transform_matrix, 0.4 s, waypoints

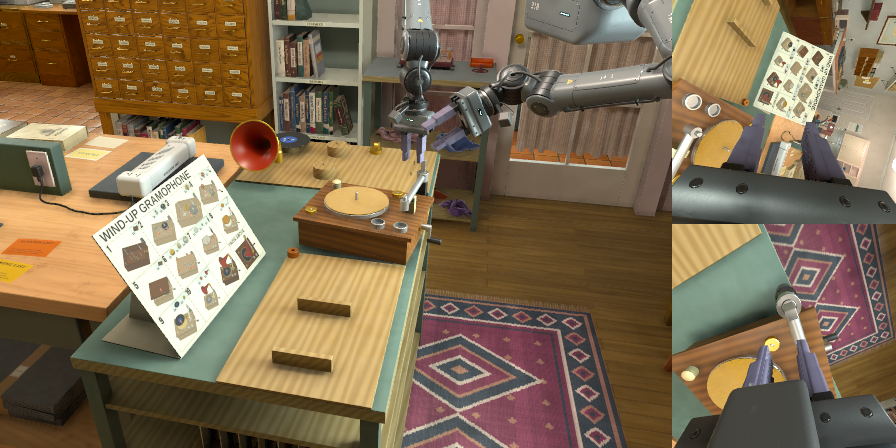R 456 33 199, -2 3 -100, -72 70 4, 30. L 506 257 344, 88 2 -47, 47 -7 88, 43. Base. Camera 1021 1378 798, -22 -85 -49, -97 26 -1
right matrix: -0.696 -0.718 -0.022 0.456 -0.718 0.695 0.033 0.033 -0.009 0.039 -0.999 0.199; gripper: 0.030
left matrix: 0.018 0.469 0.883 0.506 0.998 -0.068 0.015 0.257 0.067 0.880 -0.469 0.344; gripper: 0.043
base: 0.000 0.000 0.000

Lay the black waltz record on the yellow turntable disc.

right matrix: -0.928 -0.365 -0.078 0.472 -0.373 0.903 0.213 -0.056 -0.007 0.227 -0.974 0.202; gripper: 0.070
left matrix: 0.018 0.469 0.883 0.506 0.998 -0.067 0.015 0.256 0.067 0.881 -0.469 0.344
